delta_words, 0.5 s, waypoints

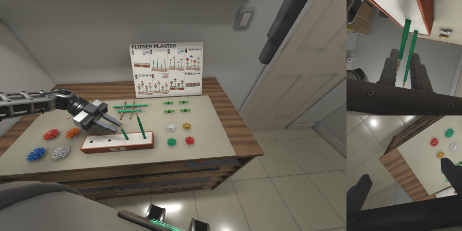R 191 60 158, 0 100 0, -97 0 26, 110. L -219 355 266, 86 41 -29, 32 1 95, 20. Base. Camera 469, 0 74 68, 100 0 0

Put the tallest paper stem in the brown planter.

R right 0 L left 50 up 38 away 56 tipaway 2 ccw 4 tipleft 20 open 3 B500500500
